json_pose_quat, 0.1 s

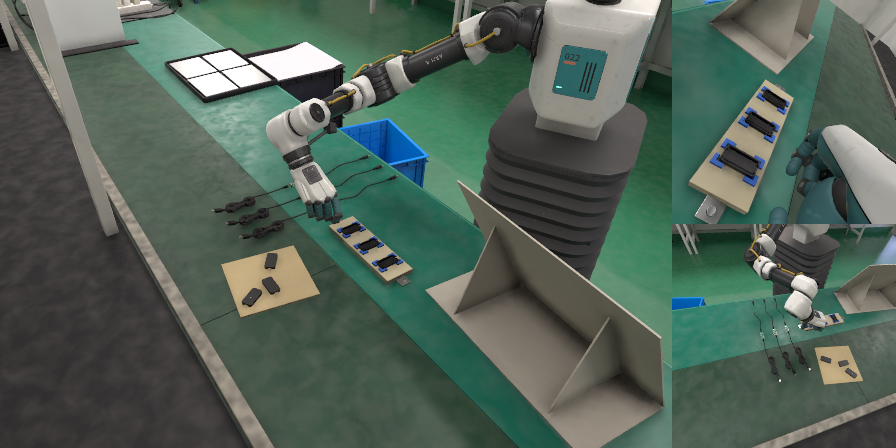R 420 -420 51, -7 8 -99, 46 89 4, 20, tips 17 23 106, 17 71 108, 6 44 74, -10 40 66, -21 39 60. Base. Camera 1271 106 810, -68 -40 -61, -50 86 -1
{"arm": {"position": [0.420, -0.420, 0.051], "rotation": [0.043, -0.237, -0.970, -0.031], "gripper": 0.020, "thumb": [0.017, 0.023, 0.106], "index": [0.017, 0.071, 0.108], "middle": [0.006, 0.044, 0.074], "ring": [-0.010, 0.040, 0.066], "little": [-0.021, 0.039, 0.060]}, "base": [0.000, 0.000, 0.000]}

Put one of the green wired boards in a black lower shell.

{"arm": {"position": [0.422, -0.419, 0.051], "thumb": [0.017, 0.022, 0.107], "index": [0.017, 0.072, 0.108], "middle": [0.006, 0.044, 0.073]}, "base": [-0.005, -0.003, 0.002]}
